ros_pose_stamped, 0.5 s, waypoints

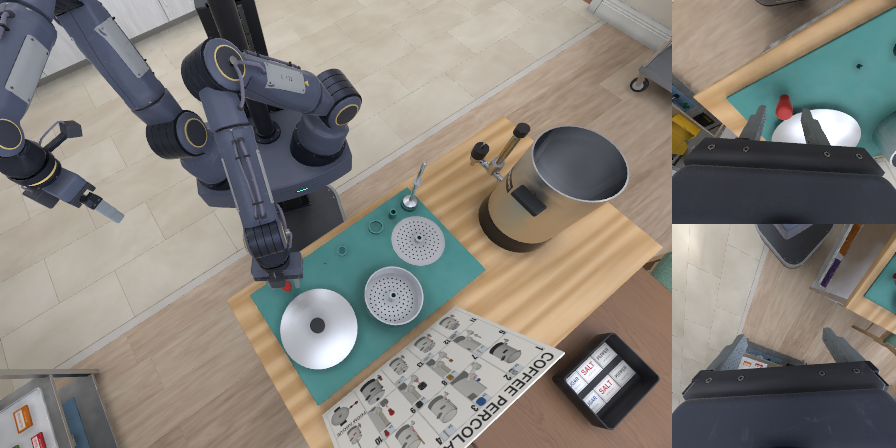R 251 -361 293, 0 0 -100, 64 77 0, 110. L 450 -43 60, 17 -4 -99, 21 98 0, 50. Base. Camera 680 55 872, -40 8 -91, 27 96 -3
right_pose: {position: {x: 0.2505, y: -0.3611, z: 0.2929}, orientation: {x: 0.341, y: 0.940, z: 0.001, w: 0.001}}
right_gripper: {position: 0.1100}
left_pose: {position: {x: 0.4503, y: -0.0432, z: 0.0603}, orientation: {x: 0.104, y: 0.991, z: -0.009, w: 0.085}}
left_gripper: {position: 0.0502}
base: {forward: 0.0000, left: 0.0000, turn_left: 0.000}

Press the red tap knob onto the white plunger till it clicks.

right_pose: {position: {x: 0.2505, y: -0.3611, z: 0.2929}, orientation: {x: 0.340, y: 0.940, z: 0.000, w: 0.001}}
left_pose: {position: {x: 0.4503, y: -0.0430, z: 0.0442}, orientation: {x: 0.104, y: 0.991, z: -0.009, w: 0.086}}
